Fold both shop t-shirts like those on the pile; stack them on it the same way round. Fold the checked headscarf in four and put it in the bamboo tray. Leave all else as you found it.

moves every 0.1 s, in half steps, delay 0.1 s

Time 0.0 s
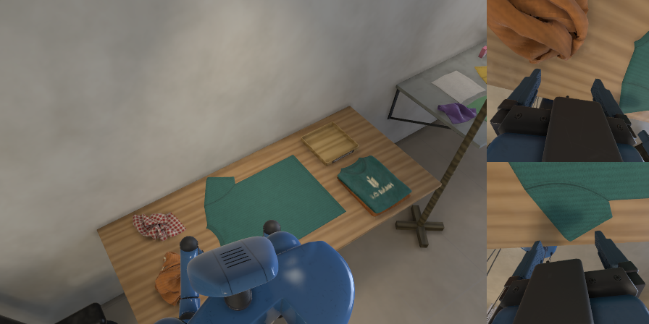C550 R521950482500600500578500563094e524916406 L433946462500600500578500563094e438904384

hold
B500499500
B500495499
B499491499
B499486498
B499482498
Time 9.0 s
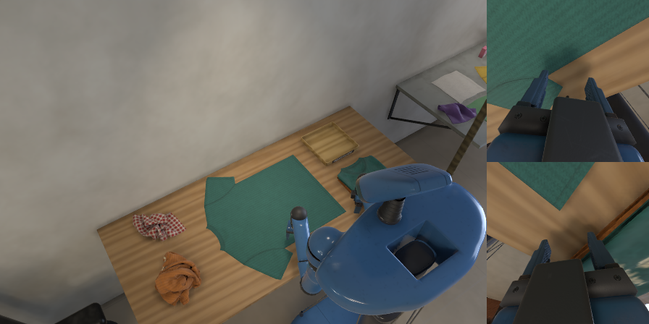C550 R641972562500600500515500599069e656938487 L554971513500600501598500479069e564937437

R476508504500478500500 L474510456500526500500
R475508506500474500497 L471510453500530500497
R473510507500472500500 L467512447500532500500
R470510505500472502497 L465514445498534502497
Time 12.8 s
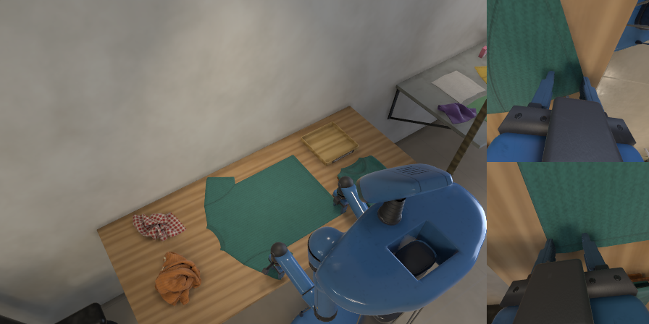C550 R621984567500600500448500586050e651937494 L530984474500600500553500415051e575936409

L500506500498500500497
hold
hold
L500506500500500500509
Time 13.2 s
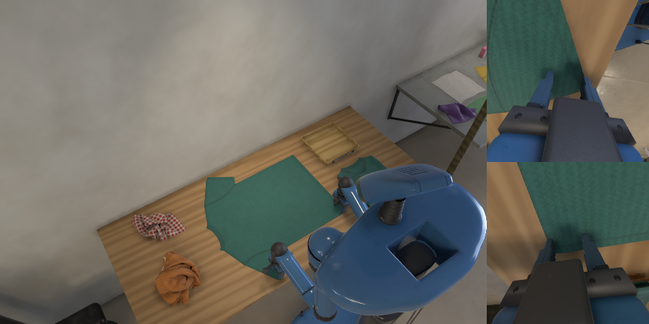C550 R621984567500600500448500586050e651937494 L530984474500600500553500415051e575936410

hold
hold
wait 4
R498504502498500500493 L498506502500500500493
R496504504498500500490 L496504504500500500490
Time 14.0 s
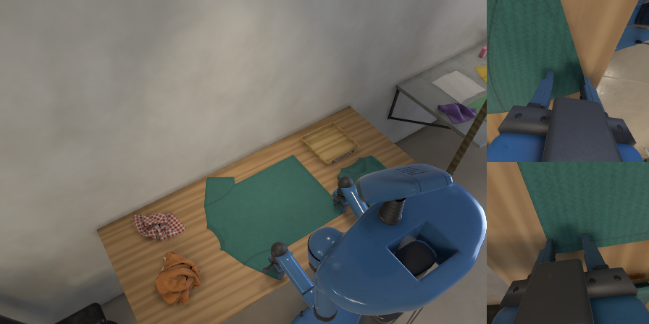C550 R621984567500600500448500586050e651937494 L530984474500600500553500415050e575936410

R497504506500500500490 L497504506500500500490
R495504507 L495504507
R495504507500500500490 L495504507
R497504506498500500490 L497504506
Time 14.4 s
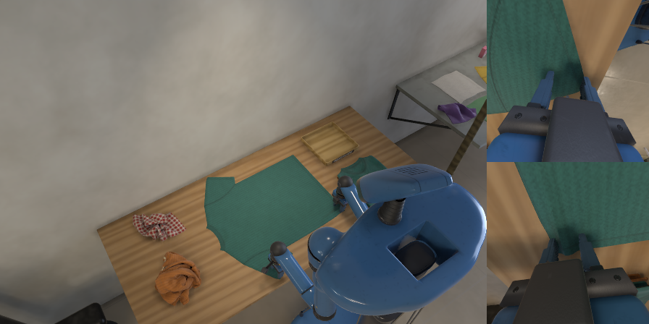C550 R620984568500600501448499586036e651937495 L529984475500600500553500415050e575937410

R497504506498500500490 L497504506
R497504506500500500490 L497504506
R497504506 L497504506500500500490
R497504506500500500492 L497504506500500500490
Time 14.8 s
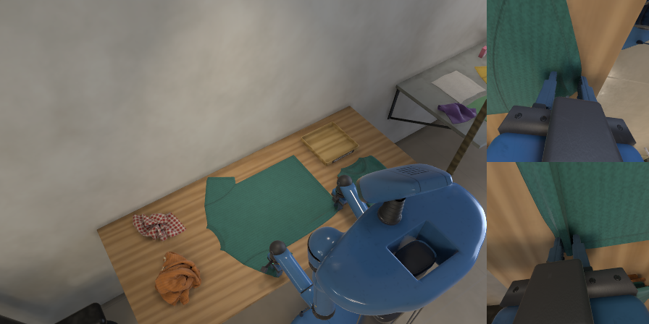C550 R619984569500600500448500586020e650936496 L529984476500600500553500415040e574937412

R495504507 L495504507500500500490
R495504507498500500495 L495504509
R497504506 L497504506500500500490
R497504506 L497504506500500500490
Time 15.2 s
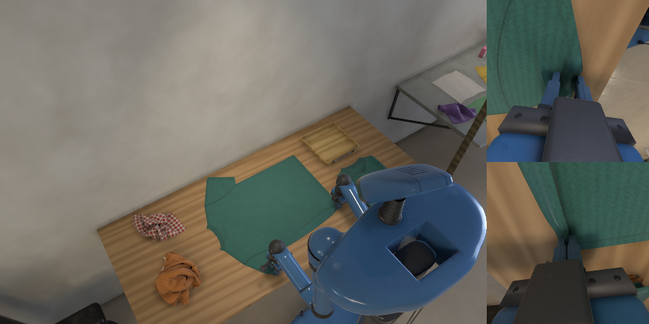C550 R618984570500600500448500585006e650936498 L528984478500600500553500415023e573937413

R497504506 L497504506500500500490
R497504506 L497504506500500500490
R497504506 L498504504500500500493
L498504502500500500495
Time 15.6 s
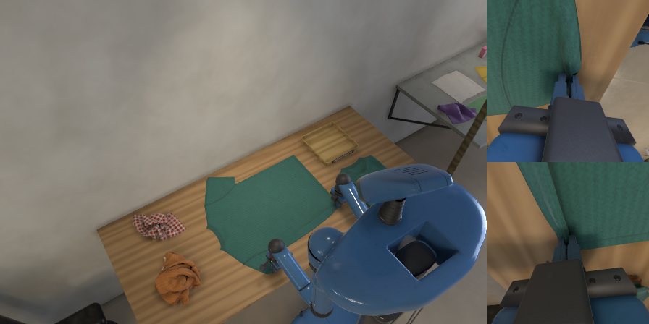C550 R618984571500600499448500585006e649936499 L527984479500600500553500415005e572937414

hold
hold
R498500502 L496494504502500502500
R498498502 L495482509504502504500
R496496504502500500495 L493476511506502503500
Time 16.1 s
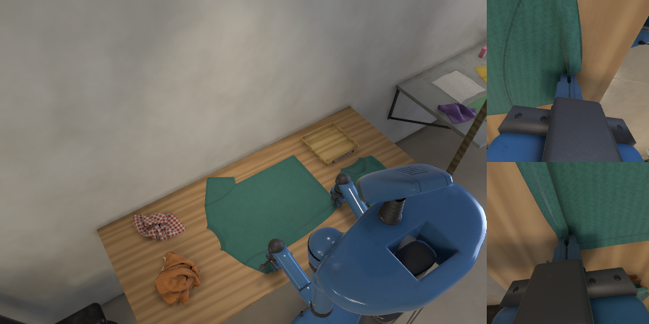C550 R618984571500600499448500585006e649936499 L527983479500600501553501415004e572937414

R498492504 L493474511506500503500
R498490504 L493470511506498503500
R498490502 L493468513507500505500
R496490504 L492468517507500505500
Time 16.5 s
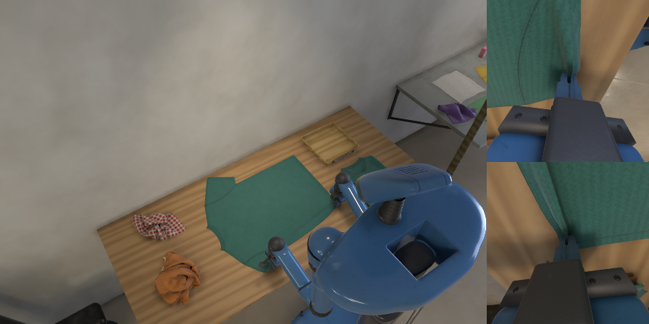C550 R617982572500600500448500585004e649936500 L525976482497600506552507415004e572938415

R496490504 L490466519509500505500
R497490506 L486464521511500505500
R497488506 L484462524511500505500
R497488506 L483458528511500507500
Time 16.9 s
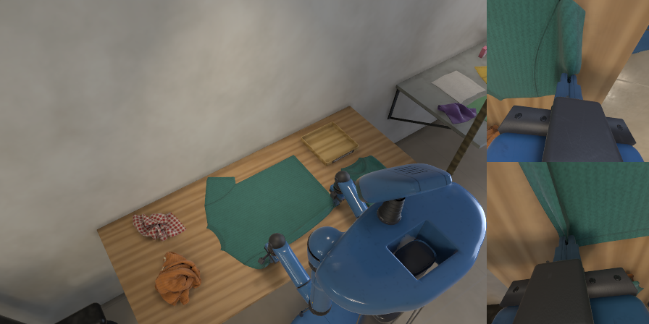C550 R616980573500600500448500585004e648935501 L523970485493599512552514416004e570938416

R495488509 L481458532511500507500
R495488511 L478458538511500507500
R493488511 L474458541509500505500
R493488513 L472460545507500505500
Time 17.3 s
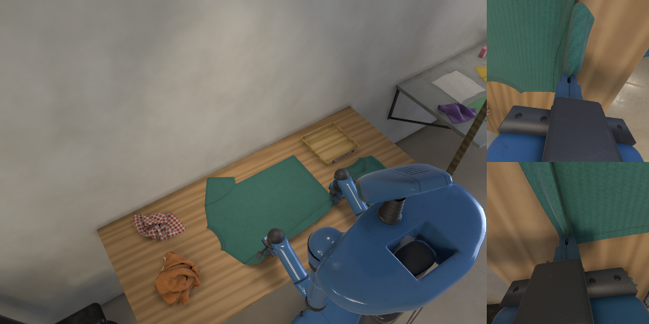C550 R615977575500600500448500585004e647935503 L519961492488597520551523417004e567938422

R491488513 L471464549507500505500
R491488513 L469468553508500503500
R491490515 L465472556508500503500
R491492515 L463480558507500505500
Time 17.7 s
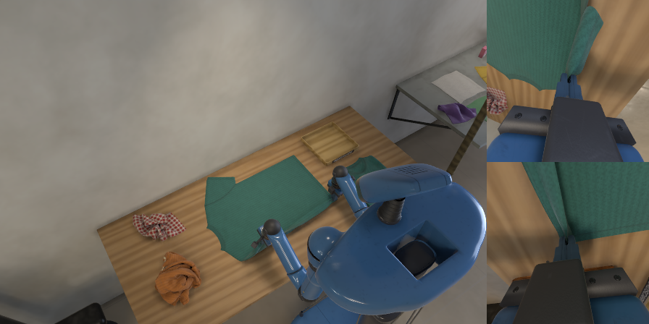C550 R614975578500600500448500586004e645934506 L512953503485596525550529419004e560938432

R489494515 L464488560506500503500
R489496515 L464496562502500502500
R491500515 L464502562498500498500
R492500517 L464508560496500496500
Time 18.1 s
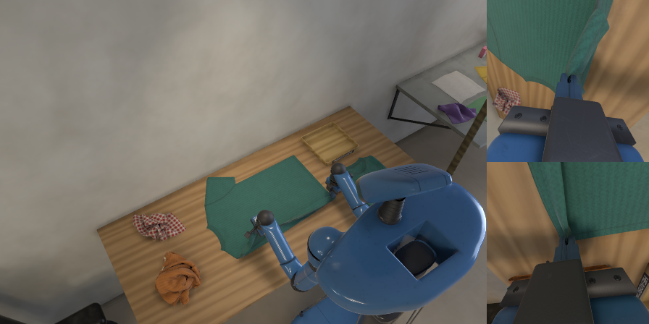C550 R611974581500600500448500585004e644932510 L504950516483594528549533420004e552935443

R492502517 L465516558496500496500
R491504513 L467522553496500498500
R491504513 L469528549496500498500
R493504513 L472532545496500498500
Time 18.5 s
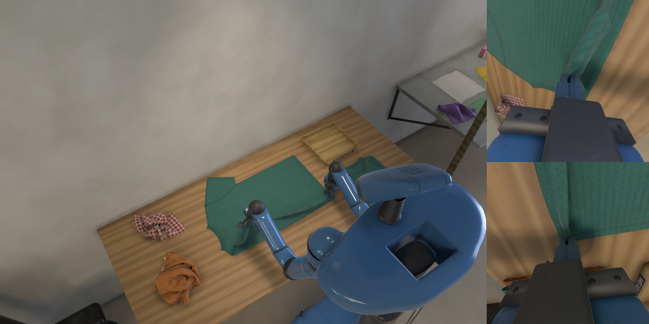C550 R609974584500600500448500585004e642931513 L496953529485596524550528418004e545930454

R495506511 L476534543496500498500
R495508509 L480536538496500498500
R495508509 L481536532496500498500
R495508509 L483536528498500498500
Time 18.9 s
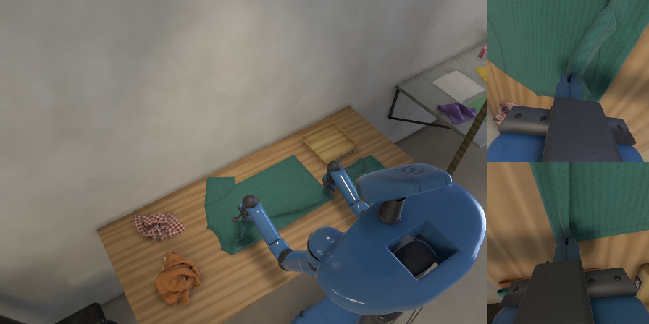C550 R608976587500600500448500585004e641930515 L490961539487597520551524417004e540926462

R497508506 L484534526498500498500
R496506504 L486532521498500498500
R498506504 L488530519498500498500
R498506504 L489528515498500498500
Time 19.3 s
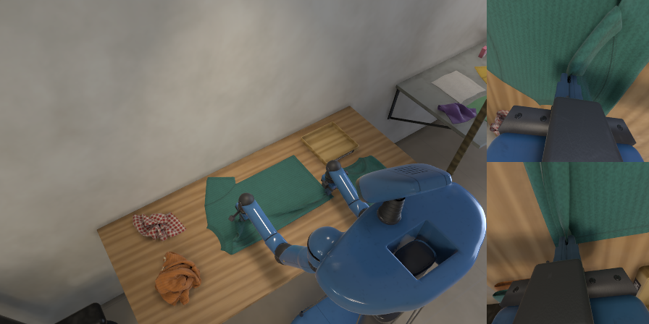C550 R607978589500600500448500585004e640929516 L487969545489598518551521417004e536921468

R498506504 L491526515
R498504504 L493526513498500498500
R498504502 L493524511
R498504502 L495522509
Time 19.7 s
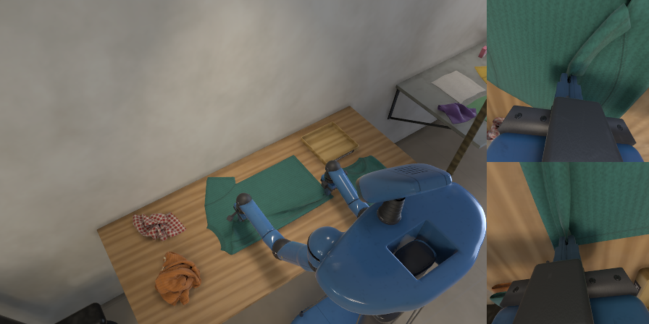C550 R607979589500600500448500585004e640929517 L485975548491598516552518416004e534918472

R498504502 L495518507498500500500
L498510504
hold
L500500500
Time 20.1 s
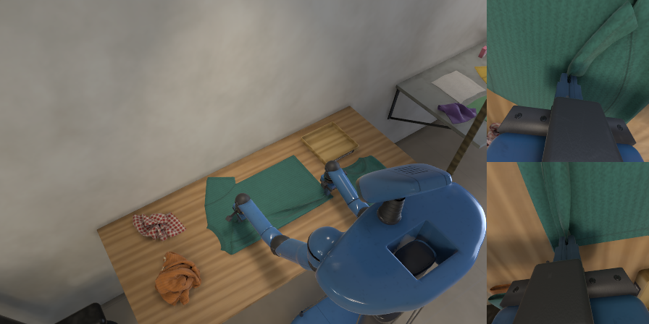C550 R606980590500600500448500585004e640928518 L483979550491599515552517416004e532915474

hold
R502500500500500500510
R500502500500500500505 L500500500500500500504
R498502502500500500510 L498502502500500500510
R498502504 L498504504502500500500
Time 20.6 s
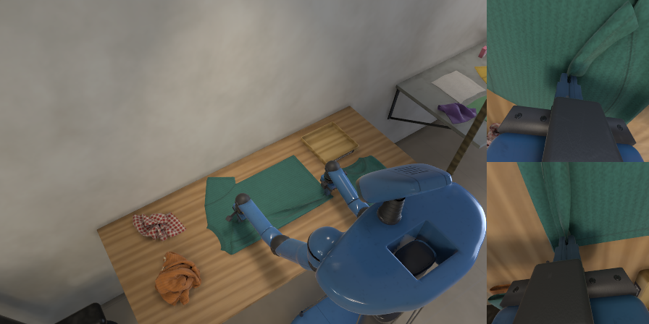C550 R606980590500600500448500585004e640928518 L483980550491598515552517416004e532915474

R498502504500500500512 L496504504502500500517
R497502506 L496504504
R495502509500500500520 L497502506500500502511
R495502509 L497502508
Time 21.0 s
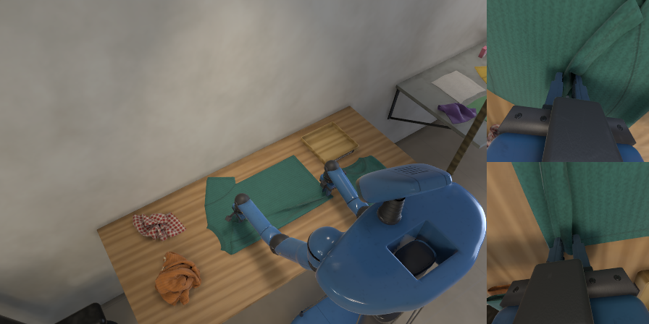C550 R605981591500600500448500586027e639928519 L483981551491598516552518416027e532914475

R495502509 L495502509502500500500
R493502511 L493500509
R493502511 L495502509502500502500
R491500513 L493500513504500504500
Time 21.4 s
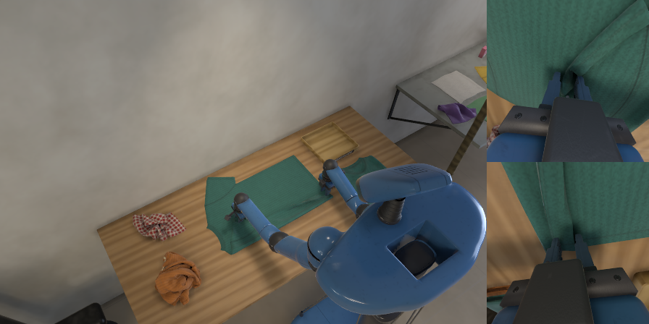C550 R604981594500600500448500585028e638926521 L481981553490598517551520416028e530912477

R490500517500500500503 L493500513504500502503
R490500519 L491500513504500502500
R488502517 L489500515504500504500
R486500519 L490500517504500504500
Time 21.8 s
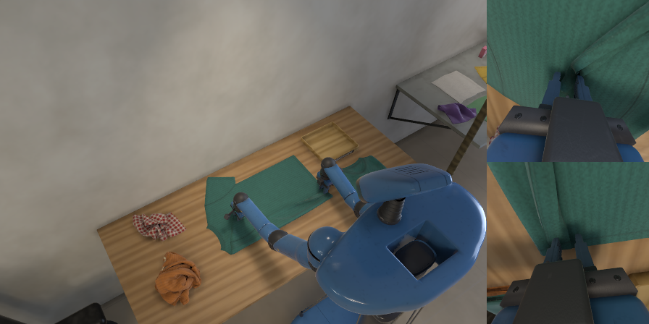C550 R602982597500600500448500585030e636924525 L480981556488597519551523417028e530911478

R486498521 L490498517506500503503
R488496521 L492496517506500503500
R490496517 L491496513506500503500
R493494513 L491492511506500503500
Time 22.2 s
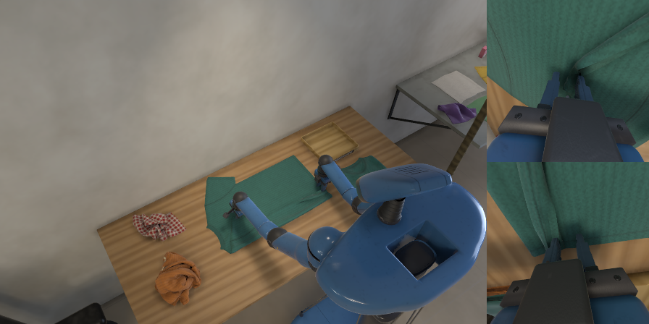C550 R599981602500600500448500586031e634920529 L478981560486596523550527418031e529909480

R495492509 L495490507504500504500
R496486504 L494484503504500504500
R498480502 L494480501504500504500
R500474502 L494474499504500502500
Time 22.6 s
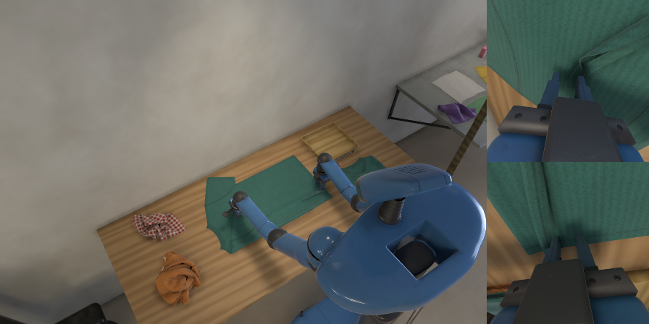C550 R598979603500600500448500586031e632918531 L476978561484595527550532419031e529910479

R500470502 L494472497504500502500
R500476500 L496478498
hold
hold
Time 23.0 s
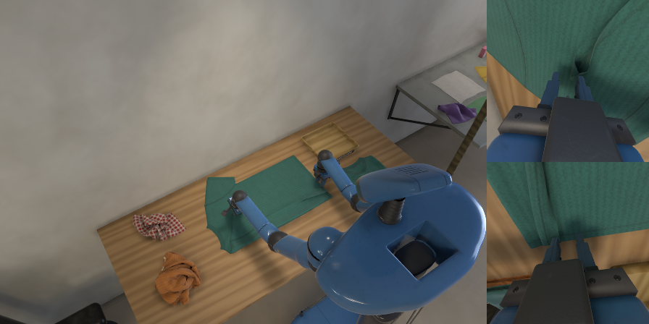C550 R598974604500600500448500585031e632918532 L475973560483594529549534420031e530912477

L500500500
hold
R500498500500500500497 L500498498500500500497
R502498496 L499498488
R505498489500500500493 L499498472496500498493
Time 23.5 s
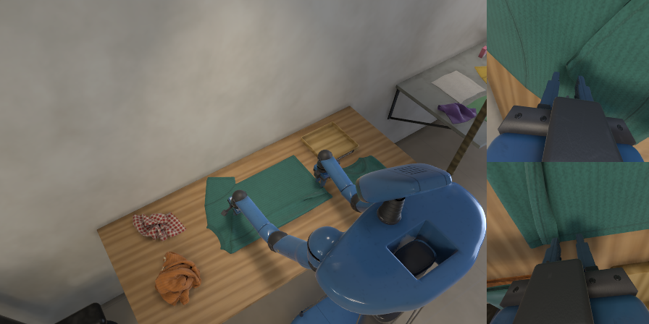C550 R598974604500600500448500585031e632918532 L475973560483594529549534420031e529912477

R508500483 L500496454494500497500
R512500479500500500494 L498494440491500495495
R514500475 L499496426489500493500
R515502470500500500494 L502496415487500491494
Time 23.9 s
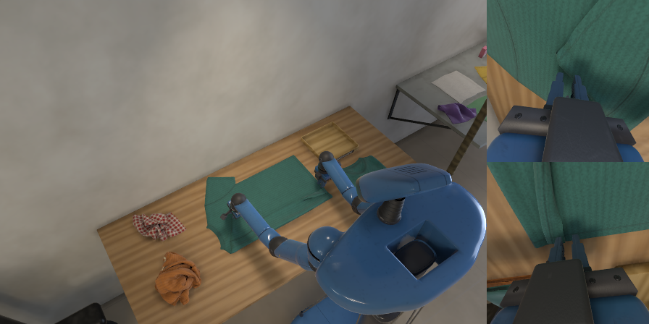C550 R599974601500600500448500585018e634921529 L475972551485596525550529419019e530916472

R519502468 L503498405485500491500
R521502466500500500497 L504500399483500492497
R519504468 L506504399483500490500
R517508468 L507510405483500490500
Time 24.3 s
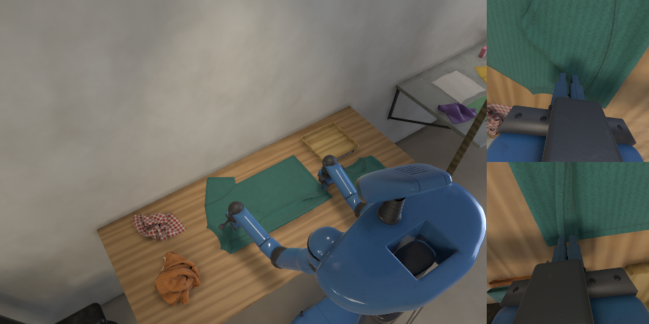C550 R603974594500600500448500585007e637926522 L475972531491598515551518416009e532923462

R515512472 L508518417485500491500
R514512479 L509522429487500491500
R512512483 L509522443489500493500
R509510487500500500503 L506520455491500495503
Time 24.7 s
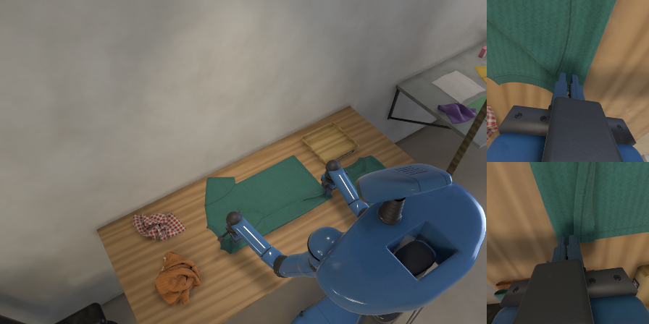C550 R607977588500600500448500585007e640929516 L477975512498600504552505415009e535927454

R505508491500500500503 L505514471494500497503
R502502496500500500503 L503504490498500498503
R500500500500500500497 L500500498498500500495
hold
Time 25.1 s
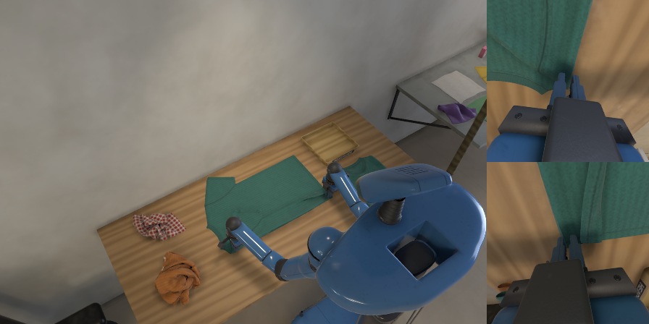C550 R608978586500600500448500585010e641930514 L478978506500600500552500415012e536929451

L500500500500500500500
hold
hold
hold
hold
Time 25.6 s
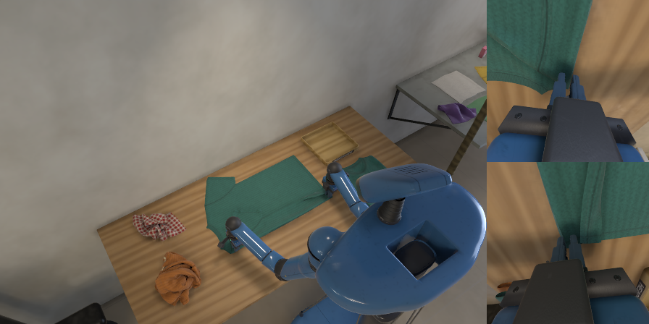C550 R608978586500600500448500585010e641930514 L478978506500600500552500415012e536929451

hold
hold
hold
R500502500 L500502502
R500506500 L498506502
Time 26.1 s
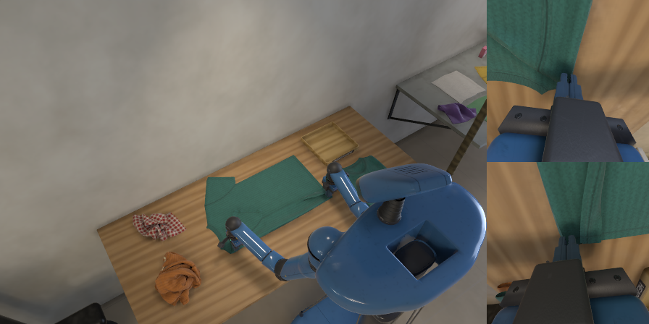C550 R608978586500600500448500585005e641930514 L478978506500600500552500415005e536929451

R498512502 L498512502
R498516504 L496516504
R498516504 L497516506
R498514504 L496516504500500500497
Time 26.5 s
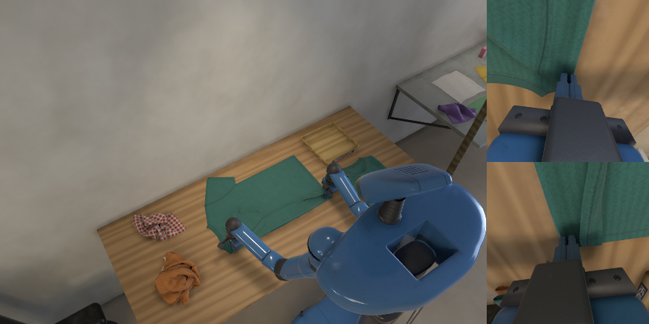C550 R608981586500600500448500585005e641930514 L477981507500600500552500415005e535928452

R498512504 L496512502
R498508502500500500497 L498508502
L500508502500500500509
R498504502
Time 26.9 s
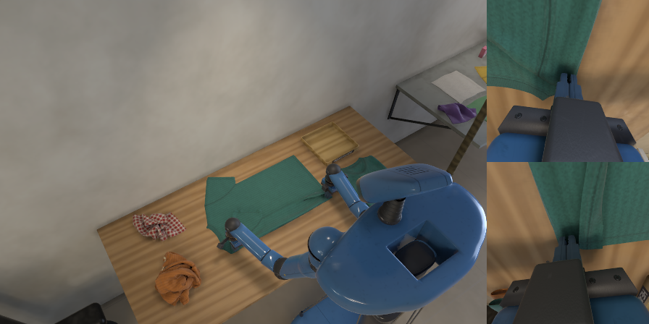C550 R608983587500600500448500585005e641930515 L477983507500600500552500415003e535928453

R498504502500500500510
R498504502500500500507
hold
hold
